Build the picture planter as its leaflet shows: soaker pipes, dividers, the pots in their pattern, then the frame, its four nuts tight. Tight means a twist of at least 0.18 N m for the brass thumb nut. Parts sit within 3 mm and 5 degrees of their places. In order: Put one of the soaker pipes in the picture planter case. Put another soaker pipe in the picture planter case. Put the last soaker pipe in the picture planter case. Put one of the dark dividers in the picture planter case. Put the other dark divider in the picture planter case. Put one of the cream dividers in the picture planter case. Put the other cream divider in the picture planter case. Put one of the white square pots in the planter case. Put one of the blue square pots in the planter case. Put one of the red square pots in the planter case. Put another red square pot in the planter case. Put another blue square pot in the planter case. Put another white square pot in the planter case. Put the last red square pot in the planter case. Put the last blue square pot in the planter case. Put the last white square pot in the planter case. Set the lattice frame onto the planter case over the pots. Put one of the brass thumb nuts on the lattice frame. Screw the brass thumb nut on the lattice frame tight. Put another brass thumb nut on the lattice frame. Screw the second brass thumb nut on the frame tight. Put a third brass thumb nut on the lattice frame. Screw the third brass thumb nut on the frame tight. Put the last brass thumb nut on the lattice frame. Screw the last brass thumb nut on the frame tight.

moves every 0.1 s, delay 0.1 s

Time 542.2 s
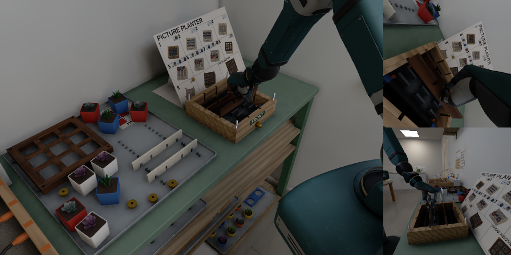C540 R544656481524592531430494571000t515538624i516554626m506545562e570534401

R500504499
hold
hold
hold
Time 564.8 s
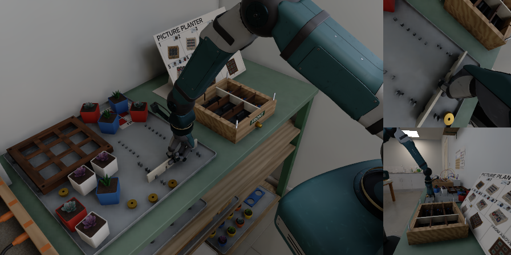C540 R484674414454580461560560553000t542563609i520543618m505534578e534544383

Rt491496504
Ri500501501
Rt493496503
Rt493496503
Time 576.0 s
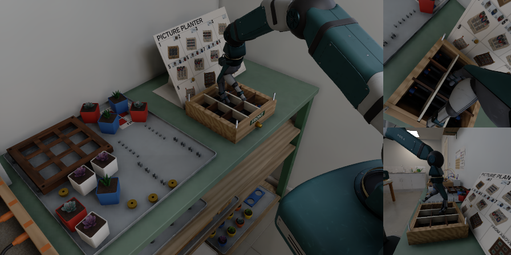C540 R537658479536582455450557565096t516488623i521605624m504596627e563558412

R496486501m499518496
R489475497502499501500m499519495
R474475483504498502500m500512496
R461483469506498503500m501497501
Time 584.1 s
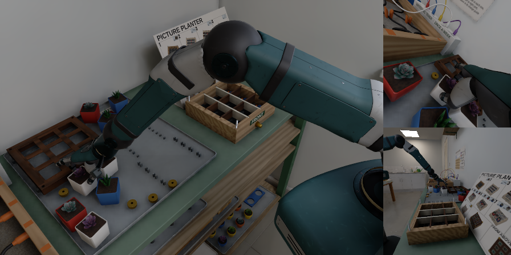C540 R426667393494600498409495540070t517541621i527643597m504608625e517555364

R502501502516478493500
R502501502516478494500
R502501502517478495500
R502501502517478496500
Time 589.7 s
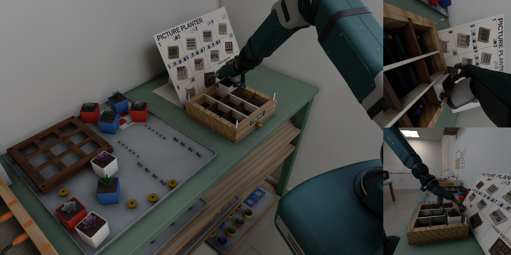C540 R540660506534586538419506558070t517541621i527643597m504608625e568551410

R502503502
hold
hold
Rt498496500m500505499
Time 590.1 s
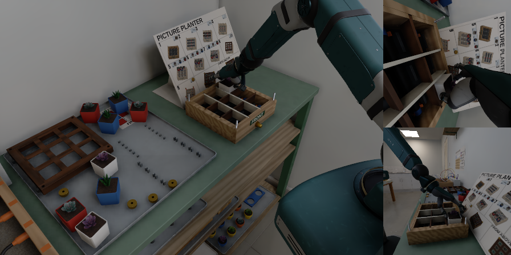C540 R541661506534586539419506558070t517541621i527643597m504608625e568552411

Rt497497500m500506499
Rt497498499
Rt498495500m500504499
Rt500495502m500502500
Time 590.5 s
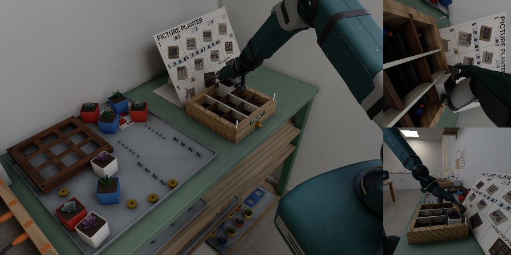C540 R541661506534586539419506558075t514538621i527643597m504614624e568552411

Rt502497501m500501500
Rt502499501
Rt501498501
Rt500497501
Rt500495502
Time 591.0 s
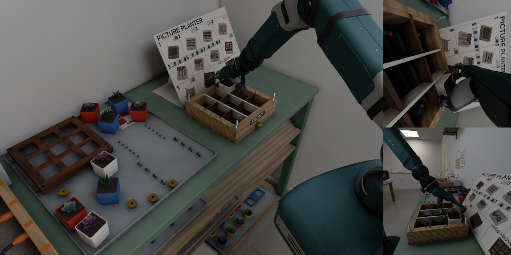C540 R541661506534586539419506558081t515533623i527643597m504615624e568552411

hold
Rt500498501
R500498500
R498489499
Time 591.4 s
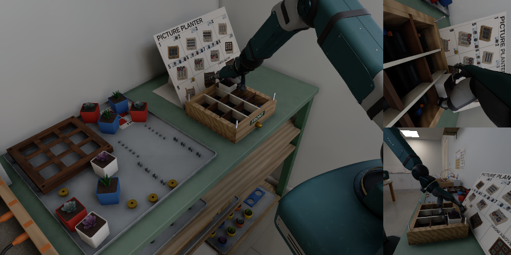C540 R541661506534586539419506558085t515529624i527643597m504615624e568552411

R494479497500499500500
R479478490500497500500t500499500
R464483482500494500500
R454489478500492500500t500498500
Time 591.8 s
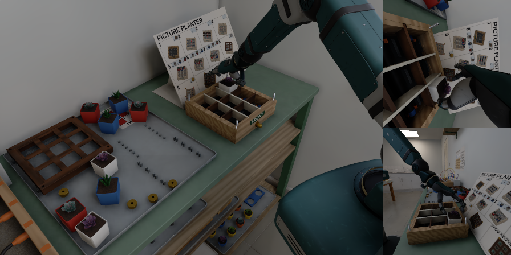C540 R537654505533586539418506557085t515529624i527643597m504615624e567547408

R452493477500491500500
R451494477500491500500t500499500
R450495476499491500500
R450495476499491500500
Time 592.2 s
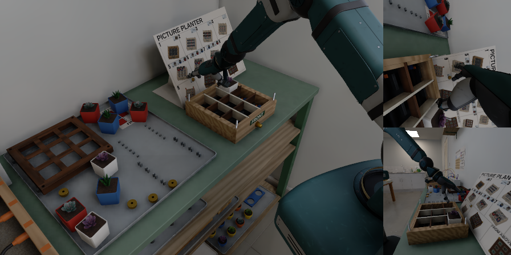C540 R518651496528585544411506546087t515528624i527643597m504615624e559544403

R451495477500491500500
R458495480500493500500
R467496484500495500500
R481498491500497501500
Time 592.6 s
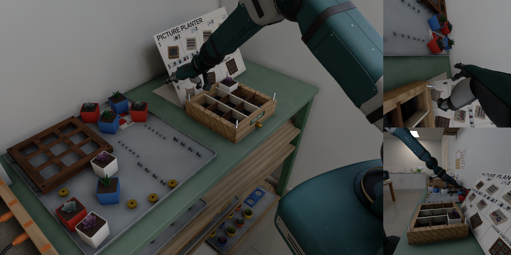C540 R498649486523586546407507535087t515527624i527643597m504615624e551543399

R493500496
hold
hold
B501500501
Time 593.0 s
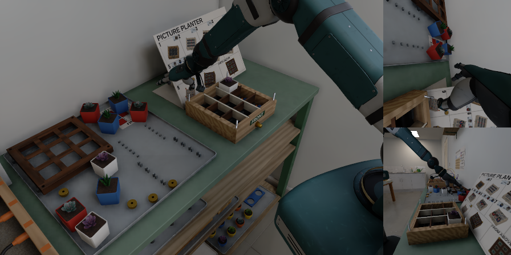C540 R494648484522586547406506533087t515527624i527643597m504615624e549543397

B509500505
B523500513
B539501521
R498502502 B551501528
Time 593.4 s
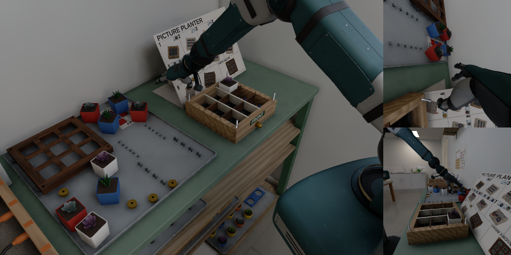C540 R488648487520586548405506530087t515527624i527643597m504615624e544543404

B556501530
B554501529
B546501526
B533501519
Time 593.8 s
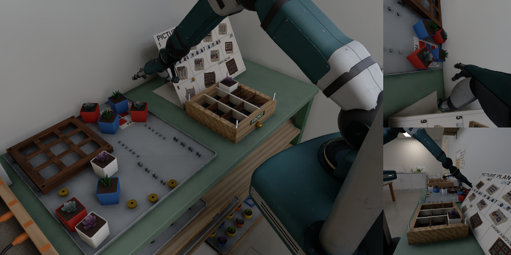C540 R468648497517586549403506523087t515527624i527643597m504615624e532543416

R502499499 B517500509
R502498499
hold
hold
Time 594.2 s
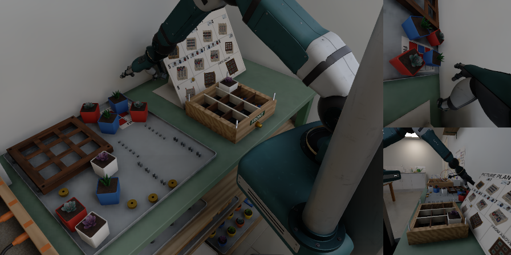C540 R459648501515586549402506520087t515527624i527643597m504615624e526543422

hold
hold
hold
R496496491500499500500t500503500
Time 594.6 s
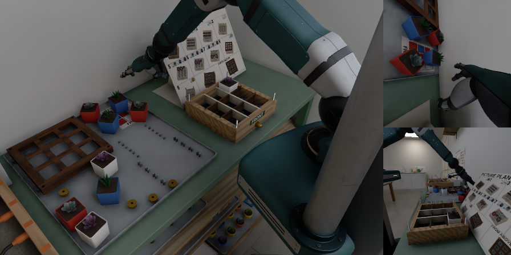C540 R459648501515586549402506520087t515527624i527643597m504615624e526543422

R490494481499498500500
R480498468498496501500
R471506459498494501500
R467512454497493500500
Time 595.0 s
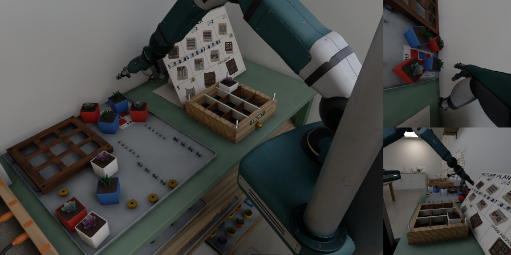C540 R455647494513586548402505517084t515530624i527643597m504615624e524541419

R466513453497493500500
R466513452497493501500
R467513453497494501500t500499500
R471511460497495501500
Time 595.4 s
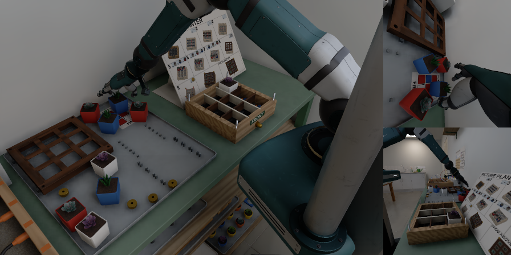C540 R441652475508588547400505507084t515531624i527643597m504615624e517542412

R477508469498496500500
R487505481499497500500
hold
hold
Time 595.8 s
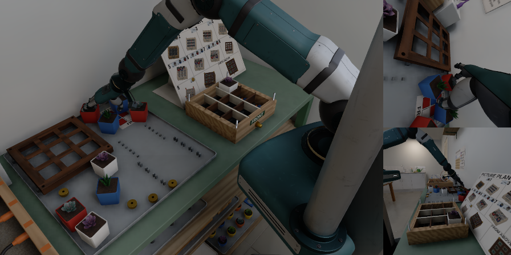C540 R432656461505590544400505500085t515530624i527643597m504615624e512545407

hold
hold
Rt500484500m500494501
Rt500499500
Rt500502500
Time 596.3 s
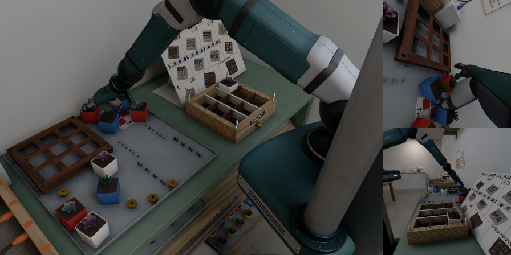C540 R432656461505590544400505500089t515523625i527643597m504612624e512545407

hold
hold
hold
hold
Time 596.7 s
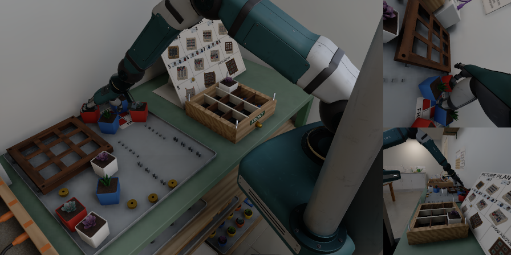C540 R432656461505590544400505500082t515529624i527643597m504610625e512545407

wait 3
Rt500499500
hold
R500501500
R500508501499501500500
R499516501498502501500
R499521501
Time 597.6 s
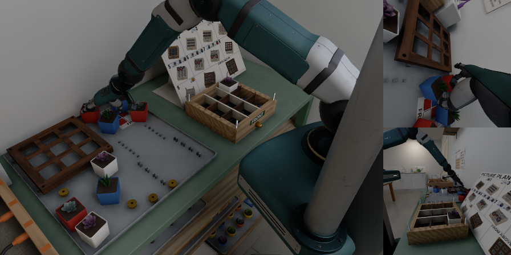C540 R432658461505590543400505501083t515529624i527643597m504610625e512546407

R500522500499501500500
R502517500
R503512499
R502506499
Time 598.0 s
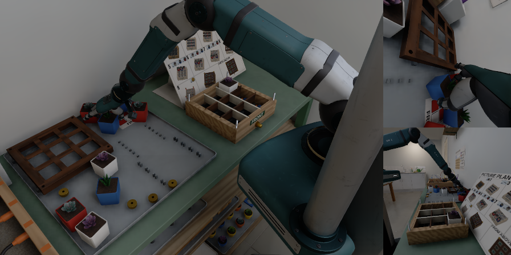C540 R432666462506590542400505503083t515529624i527643597m504610625e510552409

hold
R500500500
hold
Rt500506500m500495501
Rt500508499
Rt500509498m500495501
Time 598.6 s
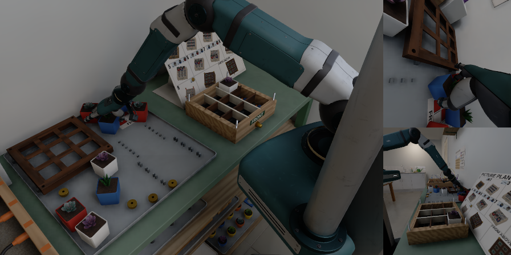C540 R432667461505590542400505503080t515531624i527643597m504608625e509552409

Rt501509498m500497500
Rt501509498
Rt501509498m501497500
Rt501510497
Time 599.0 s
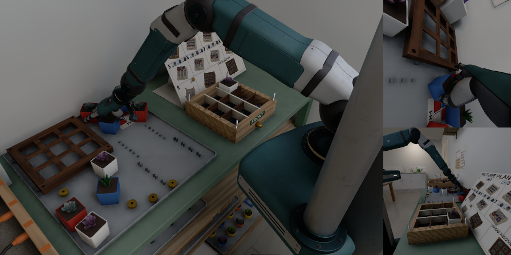C540 R432667461506590542400505503071t516538623i527643597m504606625e509552409

Rm502494501
Rm501494501
Rm501494501
Rm500494501
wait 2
R500485500
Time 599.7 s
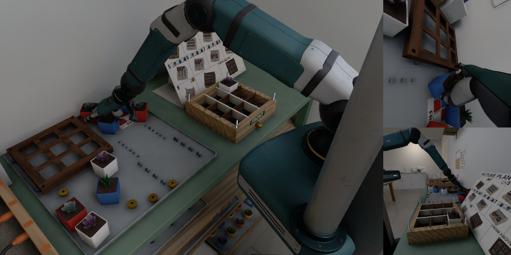C540 R432667461505590542400505503070t516541623i527643597m504608625e509552409

R500469500
R502453501
R507447502500501500500
R523453508500503500500
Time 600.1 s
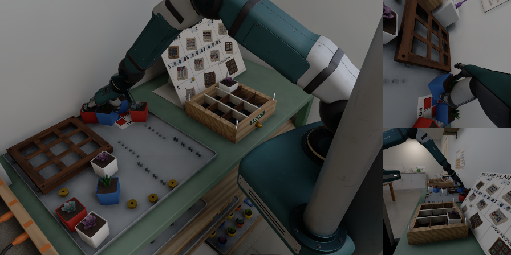C540 R433650462505590543400505503070t516541623i527643597m504608625e514541406

R540467514500506500500
R552480519500507500500
R556490521500508500500
R558496521500509499500
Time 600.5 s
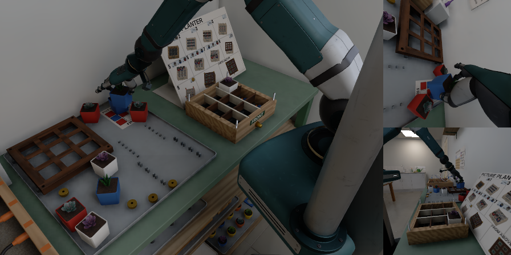C540 R449640467509590542401504511070t517541623i527643597m504608625e523531406

R559499521500509499500
R559500521501509500500
R559500522501510500500
R559500522500510499500
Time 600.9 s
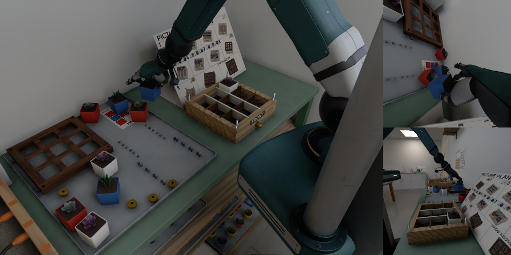C540 R473640475514590542403504524070t517541623i527643597m504608625e534524408

R559500522500511499500
R559499522501511499500
R559500522501511499500
R559500522501512499500
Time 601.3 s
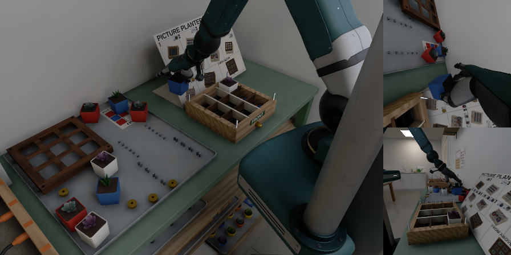C540 R497640483521589539408505539070t517541623i527643597m504608625e543520411

R560502521500512499500
R559505521500512499500
R555510520501511499500
R539520514501508499500
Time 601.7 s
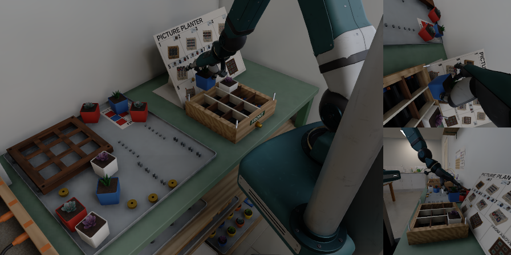C540 R523642492529589535417505555070t517541623i527643597m504608625e554519416

R521526508
R508520504
R503508501500501500500
hold
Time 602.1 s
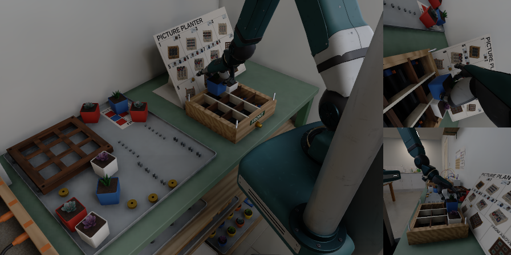C540 R528650495530589534419505558070t517541623i527643597m504608625e554523421

hold
R500510498500499499500
R500520497500498499500
R500524498
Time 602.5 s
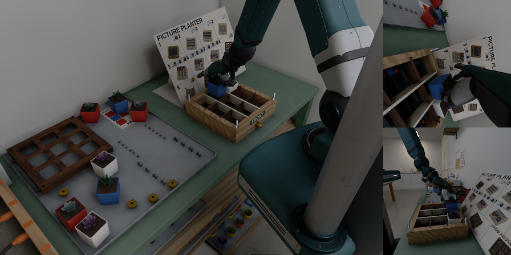C540 R529654494531589534418506557070t517541623i527643597m504608625e553526424

R500520499
R500514500
R501508501
R500504501
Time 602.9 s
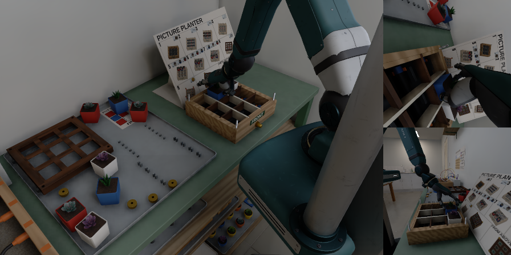C540 R529660494531589534418506557070t517541623i527643597m504608625e552530427

R500501500
R500500499500500500500
hold
Rt498497500m500505499
Rt498498499m500506499
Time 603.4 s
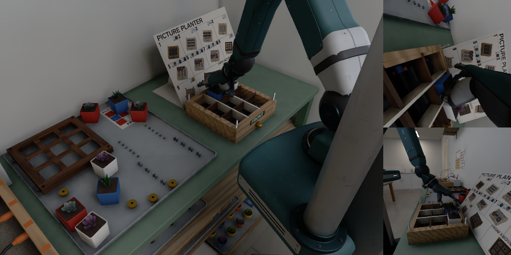C540 R529661494531589534418506557070t517541623i527643597m504608625e552530428

Rt498499499
Rt499497499m500504499
Rt500494501m500501500
Rt500493502
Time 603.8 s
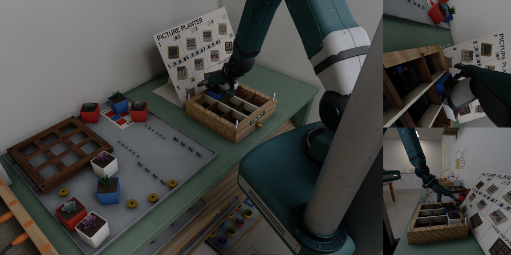C540 R529661494531589534418506557077t515537622i527643597m504615623e552530428

Rt501495501
Rt501496501
Rt500496501
hold
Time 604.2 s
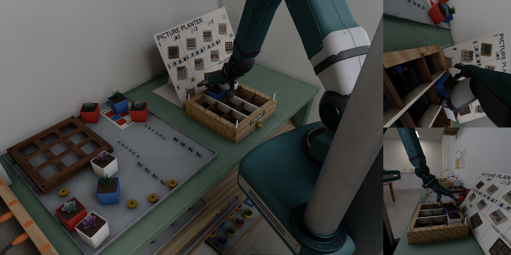C540 R529661494531589534418506557082t515532623i527643597m504615624e552530428

hold
R501486499
R499472498500499500500
R482468494501495500500
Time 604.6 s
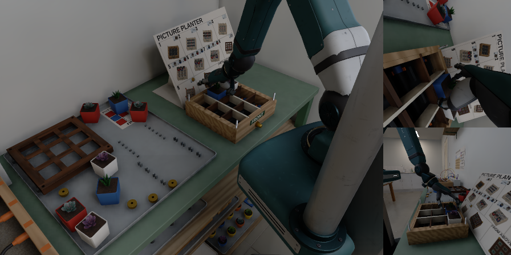C540 R529657494531589535418506557085t515529624i527643597m504615624e552529427

R463475490502490499500
R448485489502486498500
R442493488502485498500
R441499486502485499500
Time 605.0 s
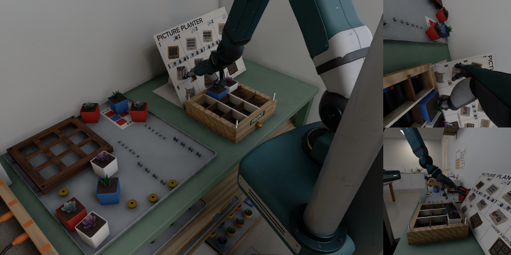C540 R513648490527587541411507544085t515529624i527643597m504615624e549523419

R440500486503485499500
R439500486503486499500
R439501486503486499500
R439501485503486500500
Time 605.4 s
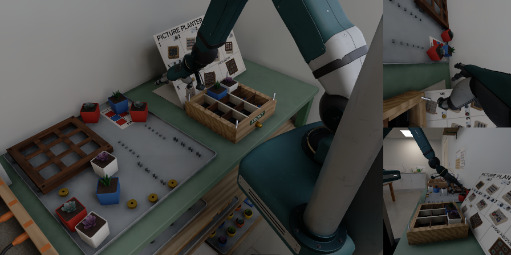C540 R489648485519585549404507525085t515529624i527643597m504615624e539526416

R439502485503487500500
R440506485503488500500
R444512486503489500500
R462521490502492500500
